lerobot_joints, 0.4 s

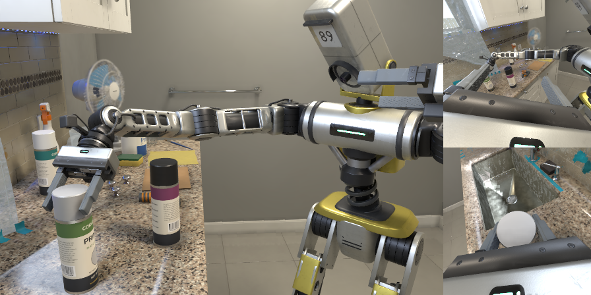R joints 90 26 -67 30 -82 54 -35, 757 -262 179, 71 41 -58, 50 -87 0, 63. L joints 62 39 -7 101 -55 81 -48, 400 148 388, 2 -100 -7, -91 1 -42, 110. Torso joints 400. Camera 1042 359 464, -73 -63 -27, -66 76 0
{"right_j1.pos": 90.1, "right_j2.pos": 26.0, "right_j3.pos": -67.3, "right_j4.pos": 29.7, "right_j5.pos": -81.6, "right_j6.pos": 53.8, "right_j7.pos": -35.1, "right_grip.pos": 57, "left_j1.pos": 61.8, "left_j2.pos": 38.6, "left_j3.pos": -7.1, "left_j4.pos": 101.1, "left_j5.pos": -55.4, "left_j6.pos": 80.7, "left_j7.pos": -48.0, "left_grip.pos": 100, "t1.pos": 399.8}

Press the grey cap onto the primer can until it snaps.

{"right_j1.pos": 91.4, "right_j2.pos": 25.8, "right_j3.pos": -67.6, "right_j4.pos": 29.4, "right_j5.pos": -81.9, "right_j6.pos": 55.1, "right_j7.pos": -34.3, "right_grip.pos": 48, "left_j1.pos": 61.7, "left_j2.pos": 38.7, "left_j3.pos": -7.0, "left_j4.pos": 101.2, "left_j5.pos": -55.4, "left_j6.pos": 80.7, "left_j7.pos": -48.0, "left_grip.pos": 100, "t1.pos": 400.3}
